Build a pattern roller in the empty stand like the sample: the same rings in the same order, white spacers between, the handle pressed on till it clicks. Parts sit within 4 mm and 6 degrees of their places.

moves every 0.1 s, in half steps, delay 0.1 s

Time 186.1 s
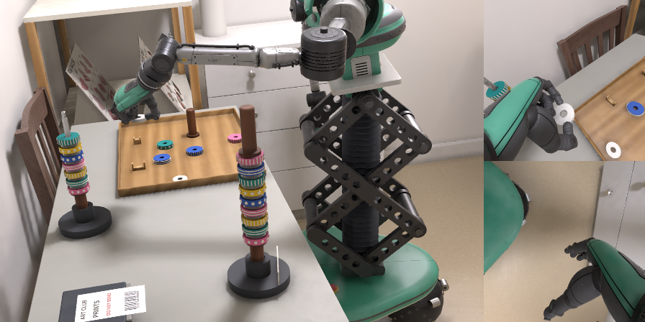C525 R567737780569570481442568545096t515488623i521606624m504606625r487607622l472604602e545609812 L425627594503593536600499494019t517478607i517432607m506456567r490459559l478460554e532586566

L482474477500460500500
L484474478500460500500
L485474476500460500500
L485474476499460502500
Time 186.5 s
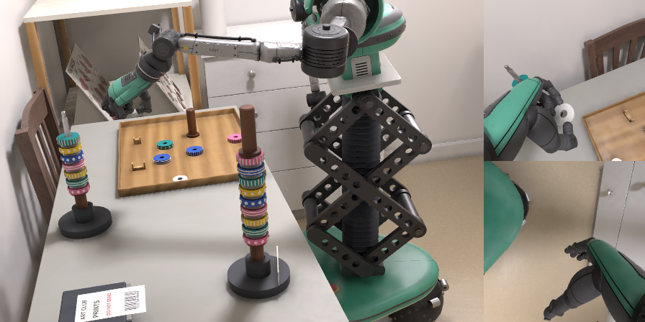C525 R567737780569570481442568545096t515488623i521606624m504606625r487607622l472604602e545609812 L421622589493593535598499522019t517478607i517432607m506456567r490459559l478460554e532585566

L485474474500460500500
L485474474500460500500
L486474472500460500500
L488476471500460500500
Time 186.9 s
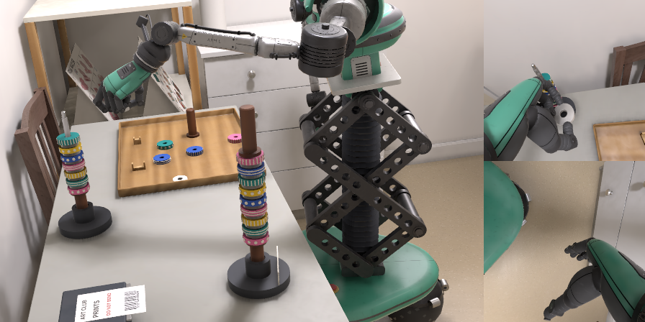C525 R567737780569570481442568545096t515488623i521606624m504606625r487607622l472604602e545609812 L417617584483593531588500548019t517478607i517432607m506456567r490459559l478460554e531584566

L488474471500460500500
L489474469500460500500
L489474469500460500500
L489476469500460500500e476496509
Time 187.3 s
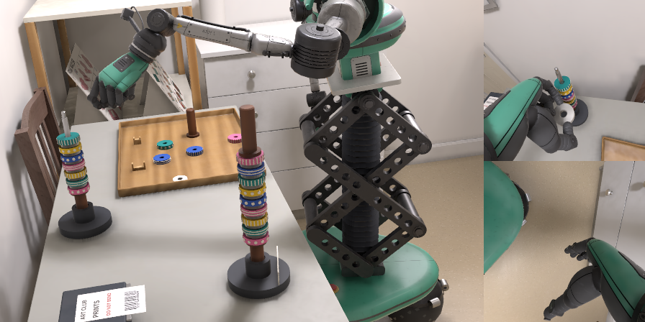C525 R567737780569570481442568545096t515488623i521606624m504606625r487607622l472604602e545609812 L415612577475593526571500571019t517478607i517432607m506456567r490459559l478460554e528584567

L489476469500460500500
L485474468500460500500
L473478462500464500500
L453484449498470499500
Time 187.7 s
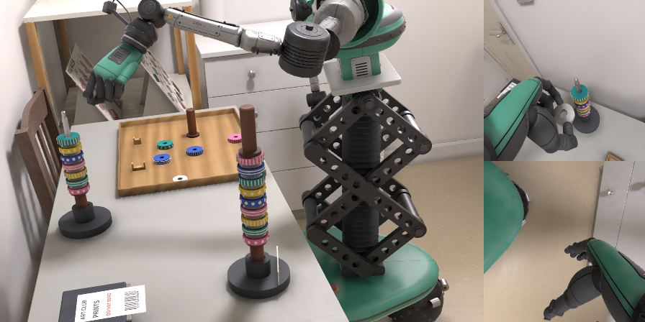C525 R567737780569570481442568545096t515488623i521606624m504606625r487607622l472604602e545609812 L411606571469593518549499587019t517478607i517432607m506456567r490459559l478460554e522584570

L443492448498478499500t501498499l501500501
L445500455500488500500t501497499r500499500l501500500
L461502471m500499499r500499499
L482500484t500497499i501504499m500499498r500499498l500499498
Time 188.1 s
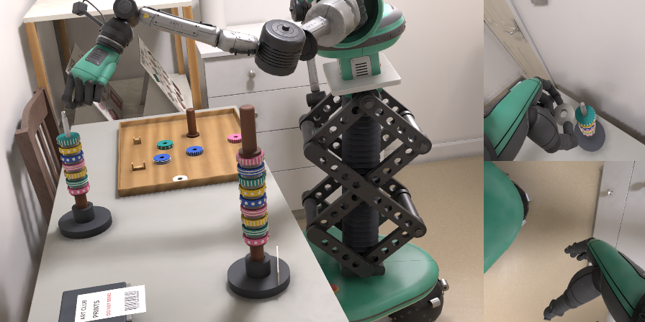C525 R567737780569570481442568545096t515488623i521606624m504606625r487607622l472604602e545609812 L401605561467594514536499593019t518477607i517431608m506456567r490459560l479460554e510584577

L497498497497500501500i501505499m500500497
L500500500t499499499i500504499m500500498r500499498
Li500503499m500500501r499500500
Lr500500501l500500501
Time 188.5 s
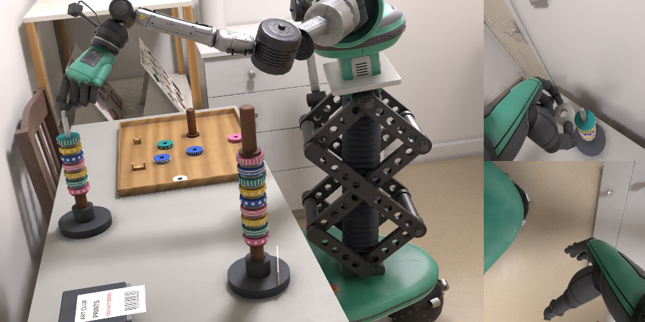C525 R567737780569570481442568545096t515488623i521606624m504606625r487607622l472604602e545609812 L400605560467593513536500593019t518477607i517431608m506456564r490458557l478459552e508584578

L497500501t500500499m500500503r500501502l501501502
L483496507
L467494512
L460500514
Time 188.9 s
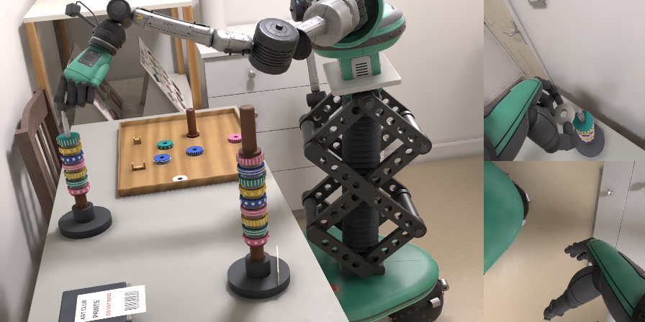C525 R567737780569570481442568545096t515488623i521606624m504606625r487607622l472604602e545609812 L397605560467593513536500593019t518478606i517431608m506456567r490459559l479460554e506584579

L467508512
L481516506
L495522503
L501528498
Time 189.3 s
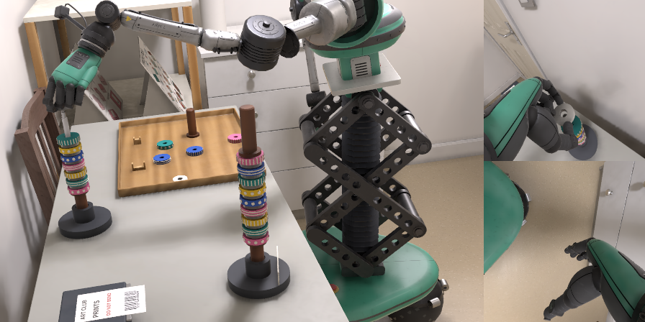C525 R567737780569570481442568545096t515488623i521606624m504606625r487607622l472604602e545609812 L392607563467594513536500593019t518478606i517431608m506456567r490459559l479460554e500583585

L501534498
L500548500
L499558502
L500554500
